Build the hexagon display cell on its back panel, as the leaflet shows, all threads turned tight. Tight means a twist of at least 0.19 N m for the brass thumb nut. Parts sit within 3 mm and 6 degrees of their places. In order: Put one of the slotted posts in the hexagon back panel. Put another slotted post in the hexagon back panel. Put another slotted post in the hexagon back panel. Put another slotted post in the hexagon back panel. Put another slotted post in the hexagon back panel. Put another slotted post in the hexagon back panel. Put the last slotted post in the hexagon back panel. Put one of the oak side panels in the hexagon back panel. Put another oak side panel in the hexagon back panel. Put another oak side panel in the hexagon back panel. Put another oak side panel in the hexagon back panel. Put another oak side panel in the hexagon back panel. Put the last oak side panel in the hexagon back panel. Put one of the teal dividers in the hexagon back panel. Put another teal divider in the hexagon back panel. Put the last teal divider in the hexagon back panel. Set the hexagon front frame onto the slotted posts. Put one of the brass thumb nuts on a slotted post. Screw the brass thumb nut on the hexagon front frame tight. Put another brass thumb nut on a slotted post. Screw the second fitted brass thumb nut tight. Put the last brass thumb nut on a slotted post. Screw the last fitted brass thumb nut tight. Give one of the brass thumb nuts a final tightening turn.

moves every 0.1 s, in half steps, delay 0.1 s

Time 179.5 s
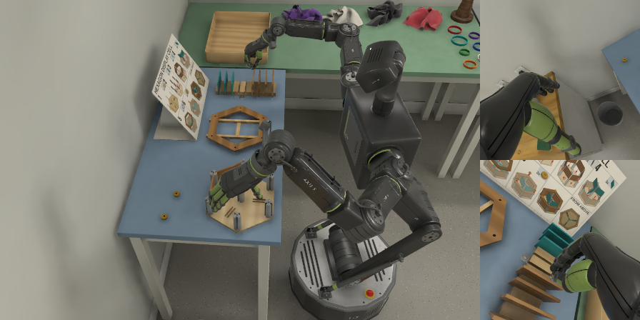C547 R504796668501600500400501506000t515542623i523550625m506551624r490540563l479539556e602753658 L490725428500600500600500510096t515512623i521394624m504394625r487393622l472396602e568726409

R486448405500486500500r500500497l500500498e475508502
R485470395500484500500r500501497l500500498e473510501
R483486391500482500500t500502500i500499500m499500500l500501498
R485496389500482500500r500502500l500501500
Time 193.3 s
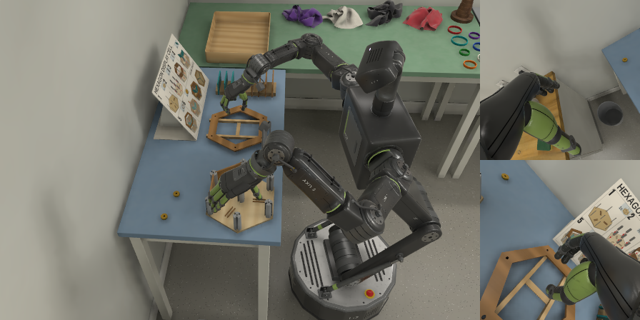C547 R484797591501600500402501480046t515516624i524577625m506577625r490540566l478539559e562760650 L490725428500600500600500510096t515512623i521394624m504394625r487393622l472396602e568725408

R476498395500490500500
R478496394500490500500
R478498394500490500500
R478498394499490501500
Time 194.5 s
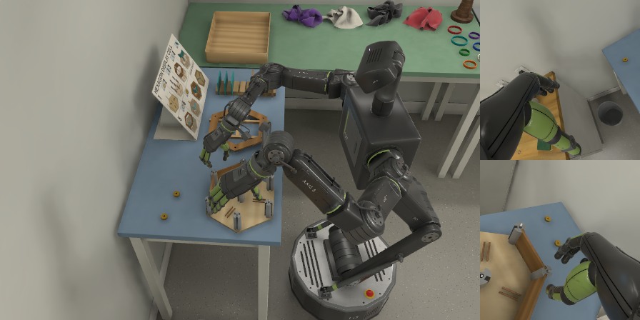C547 R468797521501600500409501458046t515516624i524577625m506577625r490540566l478539559e521761601 L490725427500600500600500510096t515512623i521394624m504394625r487393622l472396602e568725408

R477500402499490501500
R480502411499492501500
R484512429499494501500
R491526456500496503500
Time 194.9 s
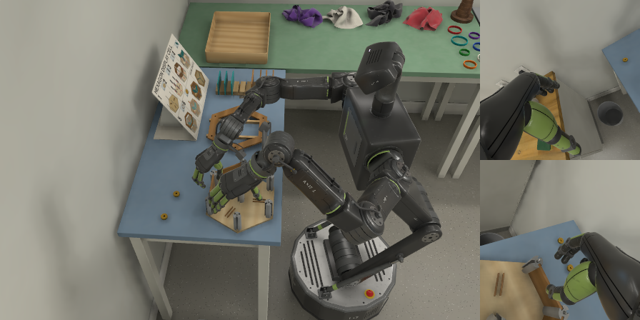C547 R463798499501600500412501452046t515516624i524577625m506577625r490540566l478539559e517761580 L490725427500600500600500510096t515512623i521394624m504394625r487393622l472396602e568726409

R496532482500498503500
R499530496499498501500
R501520501
hold
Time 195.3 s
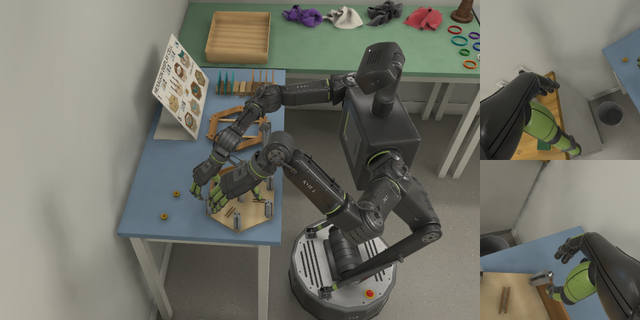C547 R462804492501600501414501450046t515516624i524577625m506577625r490540566l478539559e518764573 L490725427500600500600500510096t515512623i521394624m504394625r487393622l472396602e568725409

hold
hold
hold
R501498504
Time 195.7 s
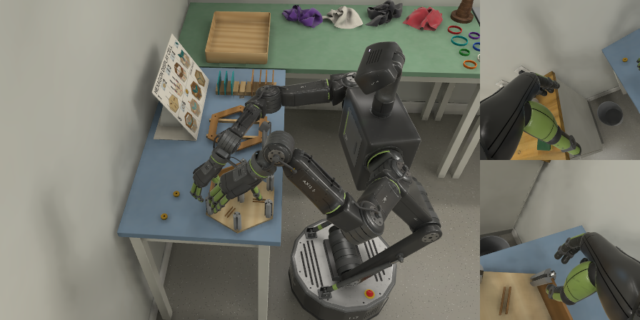C547 R462805492500600500414501450046t515516624i524577625m506577625r490540566l478539559e518765573 L490725427500600500600500510096t515512623i521394624m504394625r487393622l472396602e568726409

R501498507
hold
hold
R503498503
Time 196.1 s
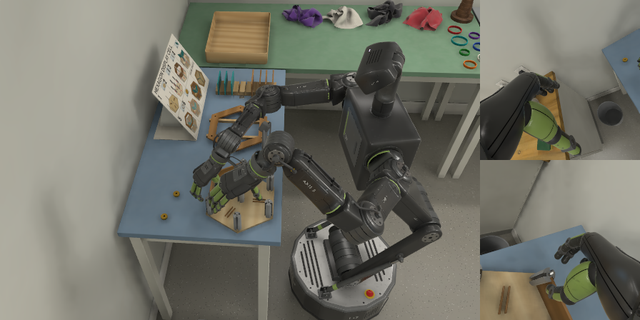C547 R462806493500600500414501450046t515516624i524577625m506577625r490540566l478539559e518765574 L490725427500600500600500510096t515512623i521394624m504394625r487393622l472396602e568726409

hold
Rt500503500i500497500m500497500
R503508503t500505500i500495500m500496500
R501520501500502500500i500495500m500496500e501506496
R501526501t500504500i500495500m500496500e501508496
R501524501t500504500i500495500m500496500e501510496
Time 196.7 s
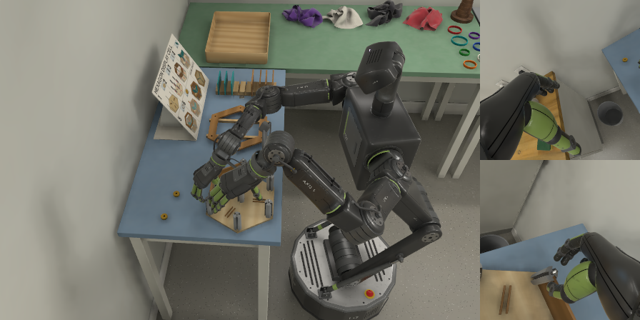C547 R462809493500600500413501450037t515521624i524572625m506573625r490540566l478539559e518766574 L490725428500600500600500510096t515512623i521394624m504394625r487393622l472396602e568725409

R503520503t500504500i500495500m500496500
R503512503t500504500i500495500m500496500
R503506503t500504500i500495500m500496500
Rt500505500i500495500m500496500
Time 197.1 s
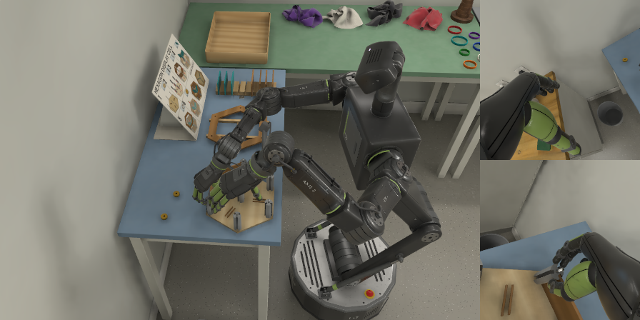C547 R462813493501600500413501450027t515525624i524566625m506568625r490540566l478539559e518768574 L490725427500600500600500510096t515512623i521394624m504394625r487393622l472396602e568725408

Rt500505500i500499500m500496500
Rt500499500m500496501
Rt500504499i499497499m500499500
Rt501511497i499493498m500497498r500501498l501500499
R503498503500504500500t501518495i499491498m500495497r500500497l501500497
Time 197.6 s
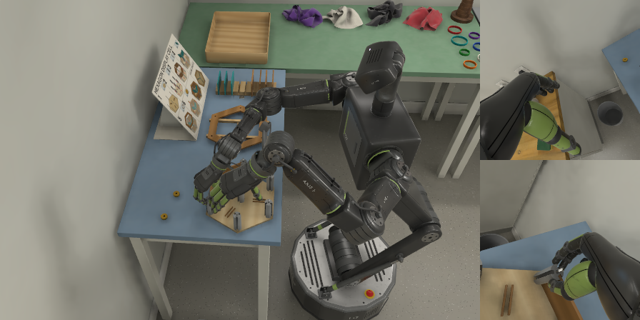C547 R462813493501600500413501450023t515526625i524564625m506564626r490540566l478539559e518768574 L490725427500600500600500510096t515512623i521394624m504394625r487393622l472396602e568725408

R503498503500508500500t502519495i499490498m499493497r500500497
R501498501500508500500i498490497r500500497l501500497
R501498501500506500500r500500497
R503498503500504500500m500493497r500500497l500500498
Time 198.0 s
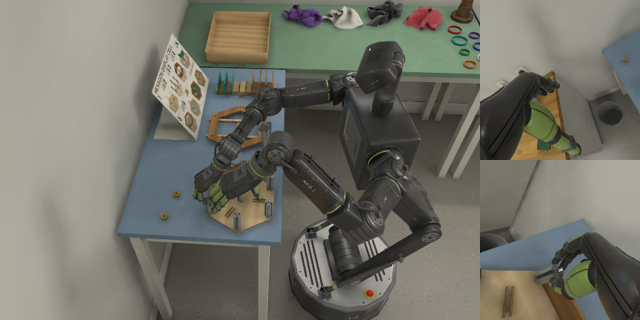C547 R462813493501600500411501455020t515528624i524564626m506564625r490540562l479539556e518768573 L490725427500600500600500510096t515512623i521394624m504394625r487393622l472396602e568725408

R503498503500504500500r500500497l500500498
hold
Rr500501497l500501498
hold
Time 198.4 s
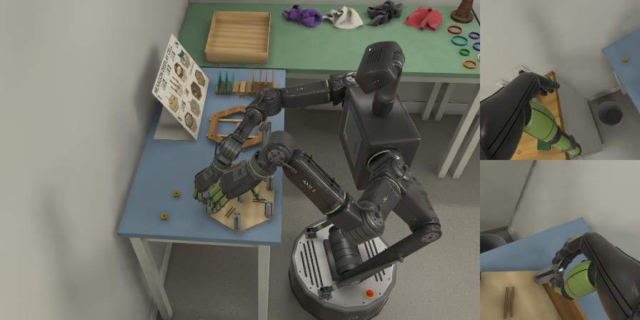C547 R462813493501600500410501457020t515528624i524564626m506564625r491540559l479539553e518768573 L490725427500600500600500510096t515512623i521394624m504394625r487393622l472396602e568725408

hold
Rt501511497i499494498m500496498
Rt500502500i500499500m500499500r500500501
Rt500498500i500502500m500502500l500500501
Rt500496500i500504500m500504500
Rt500493500i500509500m500508500r500500501l500500501
Rt501490500i500512500m500511501r500498503l500500502
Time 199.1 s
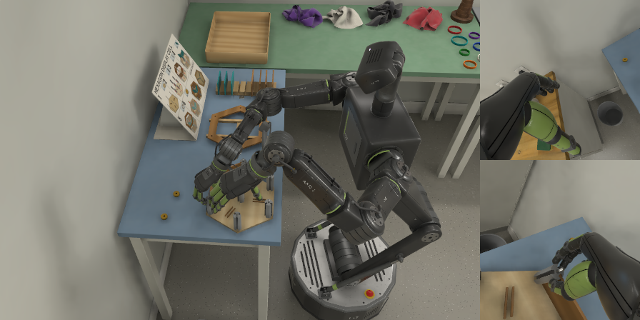C547 R462813493501600500410501457027t514525625i524567626m506567625r491541558l479540553e518768573 L490725427500600500600500510096t515512623i521394624m504394625r487393622l472396602e568725408

Rt501493500i500508500r500498503
Rm500504500r499500505l500499505
hold
Rr500501503l501499504
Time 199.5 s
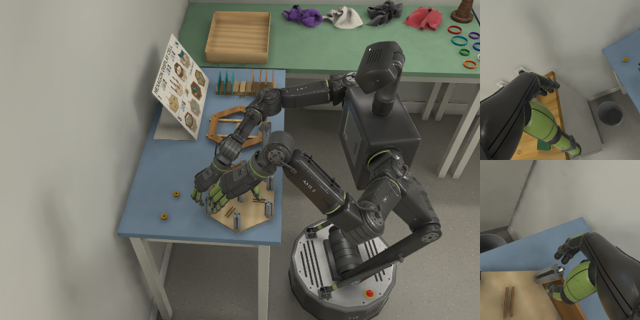C547 R462813493501600500410501457045t515517625i524577626m506577626r490539562l478540555e518768573 L490725427500600500600500510096t515512623i521394624m504394625r487393622l472396602e568725408

R501492501r500500502
R501480501r500500502
R503470503
R503462503
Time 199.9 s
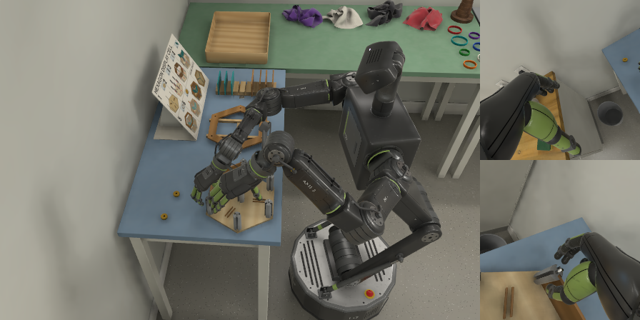C547 R462812493501600501410501457045t515517625i524577626m506577625r490540565l479539559e518767573 L490725427500600500600500510096t515512623i521394624m504394625r487393622l472396602e568725408

R501460504
R501464501
R503474503
hold
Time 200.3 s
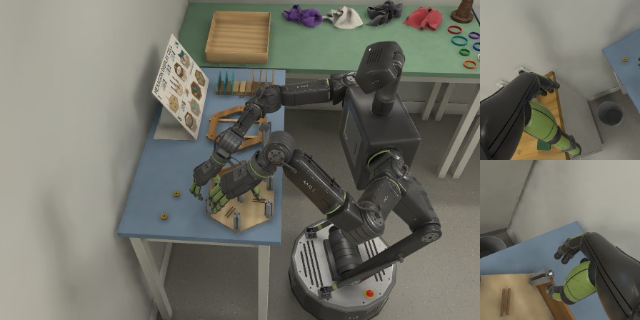C547 R462804493501600500410501457045t515517625i524577626m506577625r490540566l479539559e518763573 L490725427500600500600500510096t515512623i521394624m504394625r487393622l472396602e568725408

hold
R501498501
hold
R504492507t500510500i499490500m500491500
R507482521499502501500t500512500i499487500m500488500
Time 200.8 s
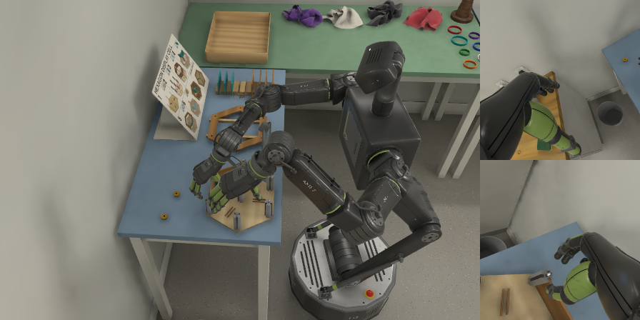C547 R462803493501600501410501457045t515517625i524577626m506577625r490540566l479539559e518763572 L490725427500600500600500510096t515512623i521394624m504394625r487393622l472396602e568725408

R511474540499504501500t500512500i500487500m500488500
R516478562500504500500t500505500m500495500e500492561
R521484582500506500500t500504500m500497500e503492578
R525490595500508500500t500503499i499497499m500498499
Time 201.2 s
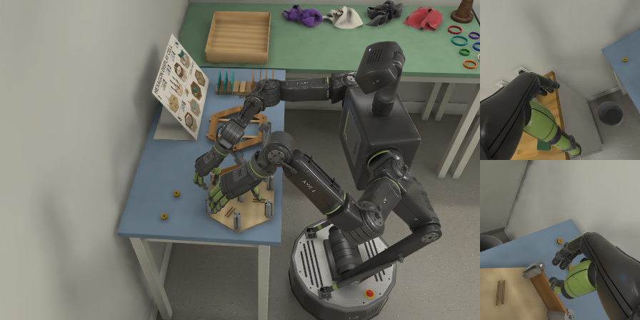C547 R464798503500600500409500459019t515529625i524562626m506564625r490540566l479539559e518761586 L490726427500600501600500510096t515512623i521394624m504394625r487393622l472396602e568725409

R527494602501508499500t500502500i500500499m500498500
R527496605500508497500i500501500
R528498604500508497500
R528498604501510499500e534502587
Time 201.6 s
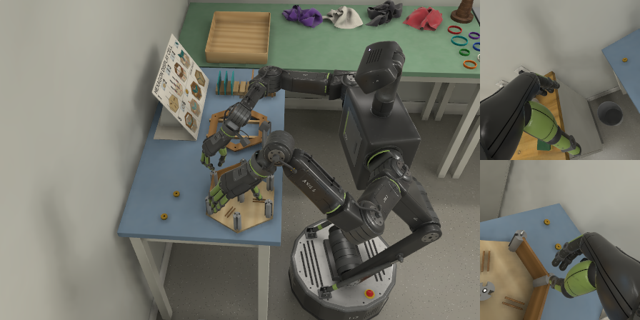C547 R468797522500600500407500464015t515531625i524561625m506562625r490540566l479539559e521762602 L490725428500600500600500510096t515512623i521394624m504394625r487393622l472396602e568725408

R527500605500510500500e540498584
R527500605500508500500e548498587
R528500607501508499500
R527498605500508497500
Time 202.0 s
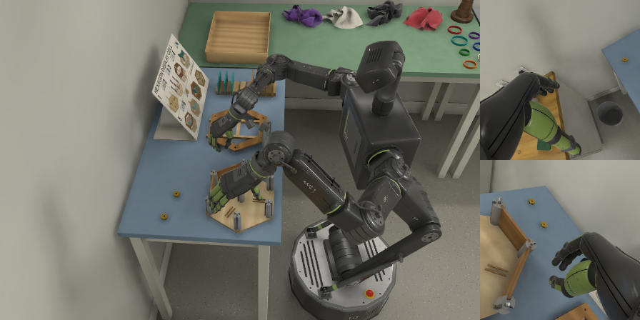C547 R474798545500600500404500471015t515531625i524562626m506562625r490540566l479539559e530762621 L490725428500600500600500510096t515512623i521394624m504394625r487393622l472396602e568725408

R525498604499508499500
R527498602500508500500
R528498604501510499500
R528496604501510499500
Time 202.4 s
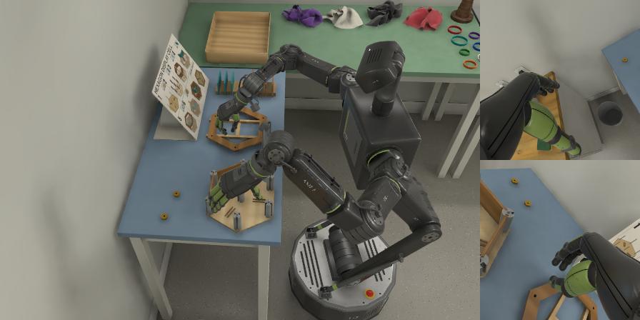C547 R479798567500600500403500477015t515531625i524562626m506562625r490540566l479539559e544763638 L490725428500600500600500510096t515512623i521394624m504394625r487393622l472396602e568725408

R527498602500508500500
R527498602500508500500
R525498604501508499500
R527498602501508499500
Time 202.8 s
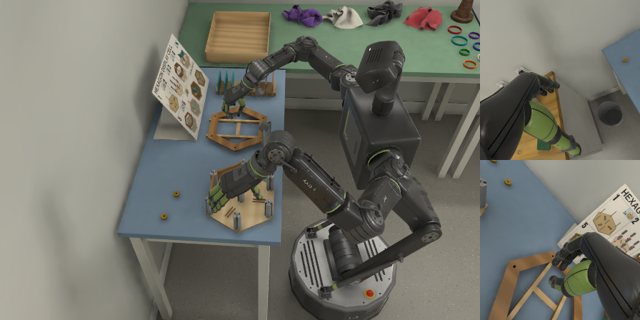C547 R485797590500600500401500484015t515531625i524562626m506562625r490540566l479539559e561761650 L490725428500600500600500510096t515512623i521394624m504394625r487393622l472396602e568725408

R527498602500510500500
R527498602500510500500
R527498602500508500500
R527498602500508500500
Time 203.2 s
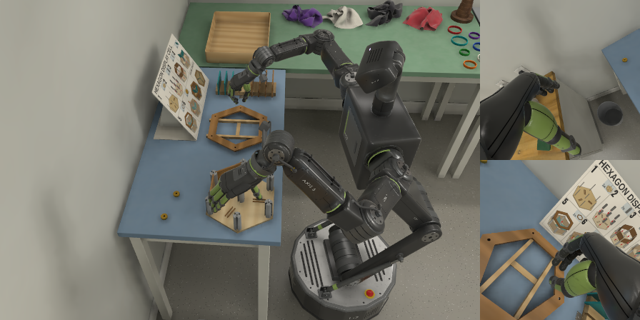C547 R490798613501600500400501491015t515531625i524562626m506562625r490540566l479539559e579758656 L490725428500600500600500510096t515512623i521394624m504394625r487393622l472396602e568725409

R527498602500508500500
R527498602500510500500
R527498602500510500500e545492504
R528498601500508500500e540498501
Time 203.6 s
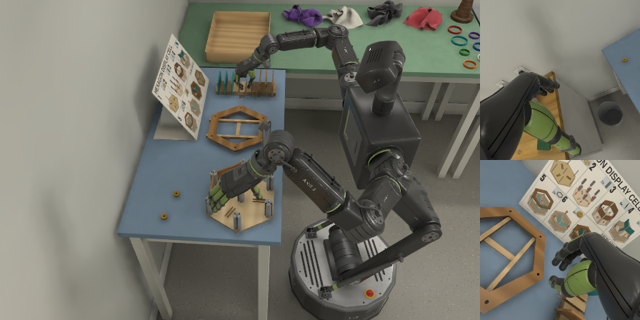C547 R495798635501600499400501497015t515531625i524562626m506562625r490540566l479539559e593755658 L490725428500600500600500510096t515512623i521394624m504394625r487393622l472396602e568725409

R527498599501508501500
R527504599503510500500
R527508597500508500500
R524520585500508500500
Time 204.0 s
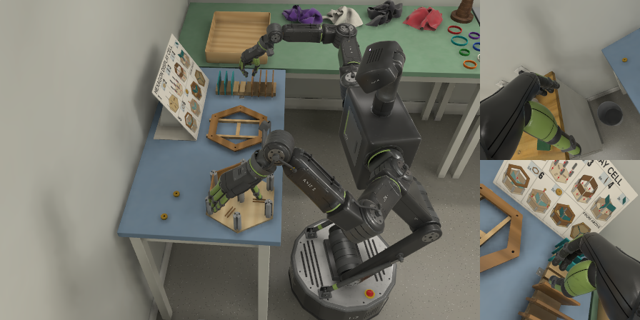C547 R501798658500600500400500504015t515531625i524562626m506562625r490540566l479539559e600754658 L490725428500600500600500510096t515512623i521394624m504394625r487393622l472396602e568726409

R517530564
R509542533
R504544507
R503536497
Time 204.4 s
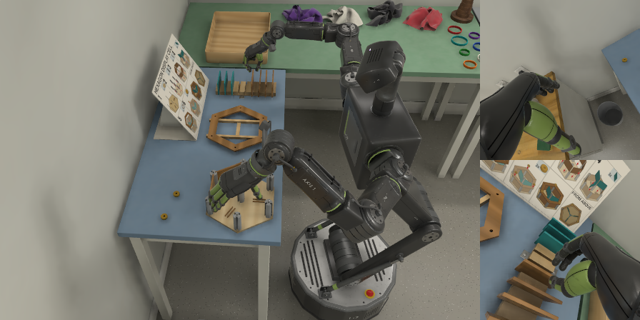C547 R504805672500600499400500507015t515531625i524562626m506562625r490540566l479539559e602753658 L490725428500600500600500510096t515512623i521394624m504394625r487393622l472396602e568726409

R501522496
hold
hold
hold
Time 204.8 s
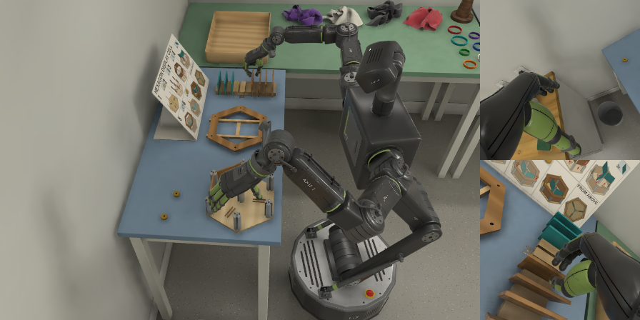C547 R504811672500600499400500507015t515531625i524562626m506562625r490540566l479539559e602753658 L490725428500600500600500510096t515512623i521394624m504394625r487393622l472396602e568726409

R501498499500502500500
hold
R500498497
R496498496
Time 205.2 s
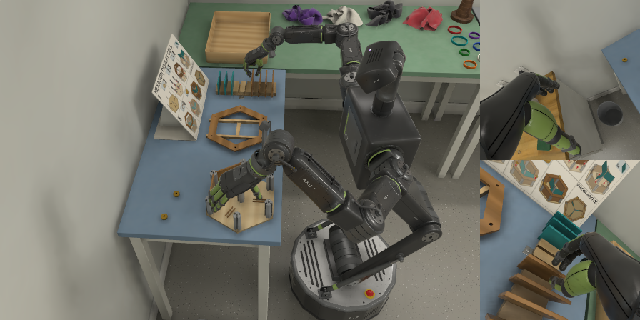C547 R504811672500600499400500508015t515531625i524562626m506562625r490540566l479539559e602753658 L490725428500600500600500510096t515512623i521394624m504394625r487393622l472396602e568726409

R494504497
R499512499
R501516499
R503514497
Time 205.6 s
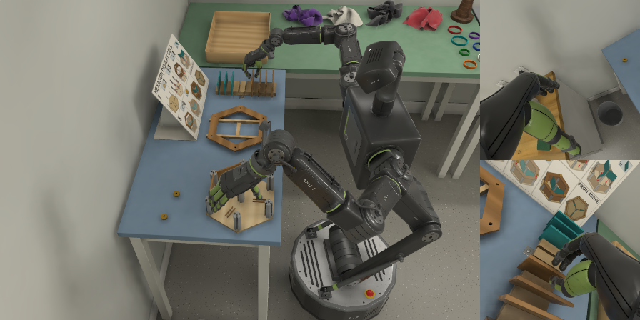C547 R503814672501600499400501508015t515531625i524562626m506562625r490540566l479539559e601754658 L490725428500600500600500510096t515512623i521394624m504394625r487393622l472396602e568726409

hold
hold
R501496499
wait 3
R501498496
R502498493
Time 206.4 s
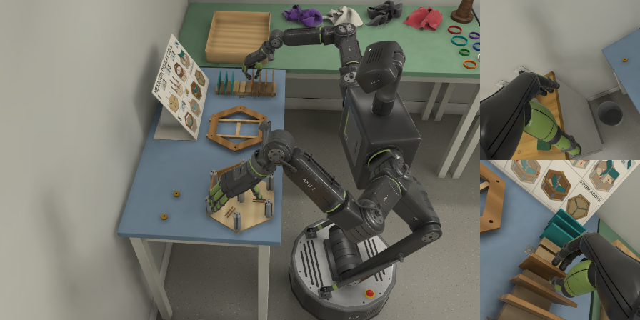C547 R503815672500600499400500508015t515531625i524562626m506562625r490540566l479539559e601754658 L490725428500600500600500510096t515512623i521394624m504394625r487393622l472396602e568726409

hold
hold
Rt500502500i500498500m500499500
R503494500t500506500i500494500m500495500
hold
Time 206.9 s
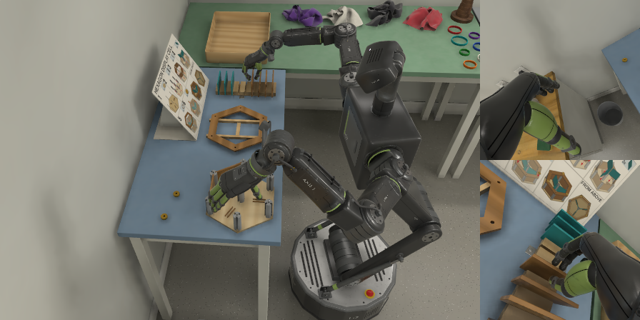C547 R503815671500600499400500508015t515532625i524562626m506562625r490540566l479539559e601754658 L490725428500600500600500510096t515512623i521394624m504394625r487393622l472396602e568726409

R503494500t500506500i500494500m500495500
Rt500506500i500494500m500495500
Rt500501500i500494500m500495500
Rt500504498i499497499m500499499
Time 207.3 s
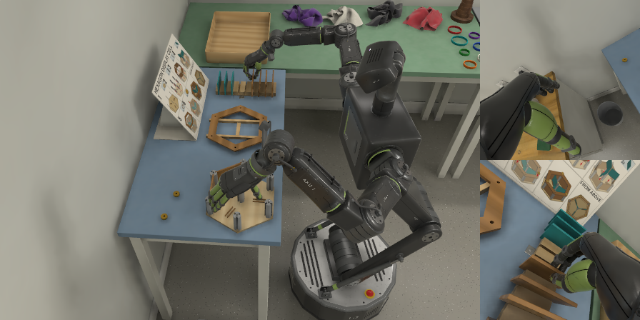C547 R503815671500600499400500508003t515537626i524555627m506556626r490540566l479539559e601754658 L490725428500600500600500510096t515512623i521394624m504394625r487393622l472396602e568726409

Rt500510497i498496498m500498498r500501498l500501499
R501494499t501513496m500498498r500500497l500500497
R501476499i499496498r500500497l501500497
R501452499i499494498m500495498r500500497l501500497
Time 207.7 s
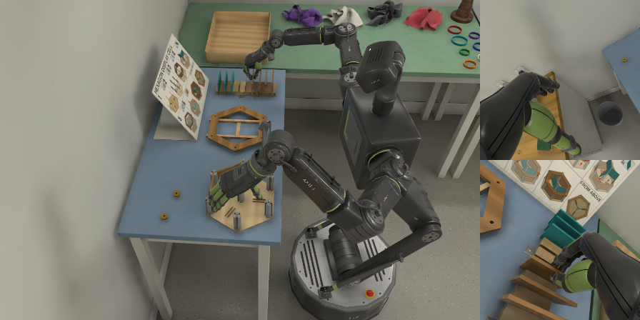C547 R503814672500600499400501508002t515538625i524555626m506556625r490540564l479539558e601754658 L490725428500600500600500510096t515512623i521394624m504394625r487393622l472396602e568726409

R502430493r500500497
R500414486500498500500r500500497l500500498e501508501
R498406469500494500500
R494408448500492500500r500501497l500500498
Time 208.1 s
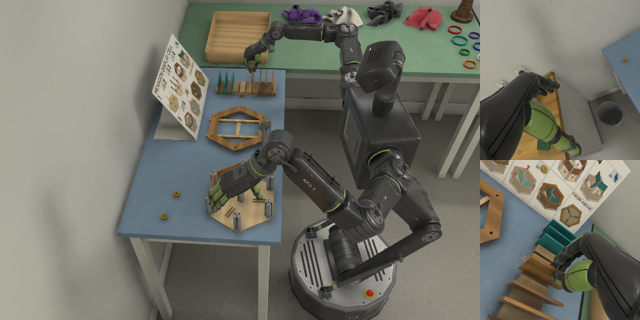C547 R503801670500600499400500508002t515539625i524555626m506556626r490540561l479539555e602754658 L490725428500600500600500510096t515512623i521394624m504394625r487393622l472396602e568725409

R491430422501488499500
R487450404501484501500
R485468392500484500500r500501498l500501498
R485484389500484500500
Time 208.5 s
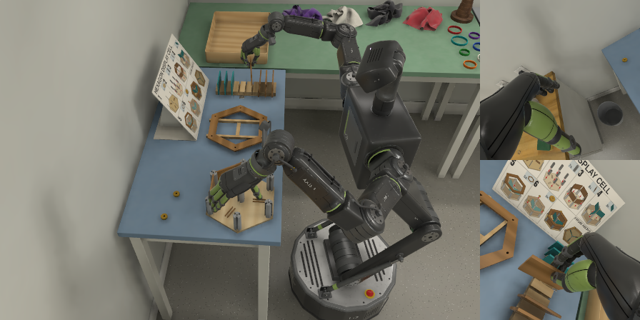C547 R501786655500600500400500499002t515539625i524555626m506556626r490541558l479539553e599754658 L490725428500600500600500510096t515512623i521394624m504394625r487393622l472396602e568725409

R485494389500482500500
R485496389500482500500r499501499l500501499
R486498388500482500500
R486498388499482501500
